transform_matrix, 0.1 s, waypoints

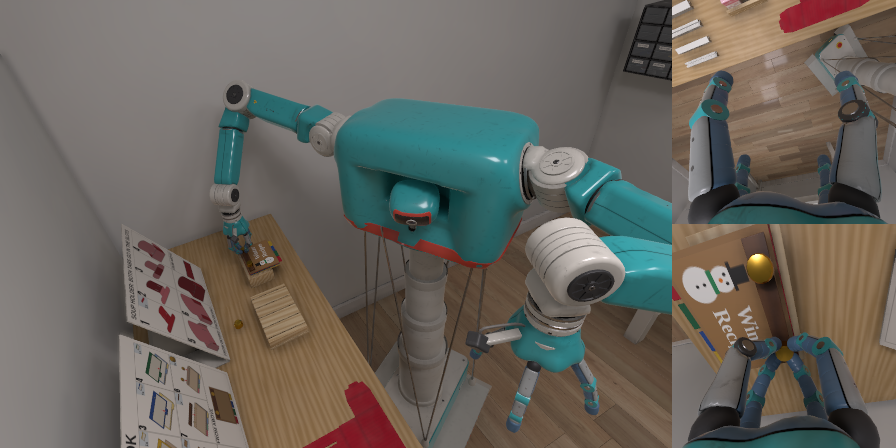R 223 -555 74, 0 0 -100, 7 -100 0, 13, tips 0 -13 123, 14 0 122, 0 13 123, -13 0 123. L 410 336 355, 0 0 -100, 0 -100 0, 126, tips 0 73 123, 73 0 123, 0 -73 123, -73 0 123. Base. Camera 766 334 851, -61 -53 -59, -59 80 -11
right matrix: 0.998 0.069 -0.003 0.223 0.069 -0.998 0.001 -0.555 -0.003 -0.001 -1.000 0.074; gripper: 0.013; thumb: 0.000 -0.013 0.123; index: 0.014 0.000 0.122; middle: 0.000 0.013 0.123; ring: -0.013 0.000 0.123
left matrix: 1.000 0.001 -0.002 0.410 0.001 -1.000 -0.001 0.336 -0.002 0.001 -1.000 0.355; gripper: 0.126; thumb: 0.000 0.073 0.123; index: 0.073 0.000 0.123; middle: 0.000 -0.073 0.123; ring: -0.073 0.000 0.123
base: 0.000 0.000 0.000

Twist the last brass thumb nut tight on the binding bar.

right matrix: 0.895 -0.446 0.004 0.223 -0.446 -0.895 -0.007 -0.555 0.007 0.005 -1.000 0.074; gripper: 0.000; thumb: 0.000 -0.003 0.118; index: 0.001 -0.001 0.115; middle: 0.000 0.000 0.115; ring: 0.003 -0.001 0.115
left matrix: 1.000 0.000 -0.001 0.410 0.000 -1.000 0.000 0.336 -0.001 0.000 -1.000 0.354
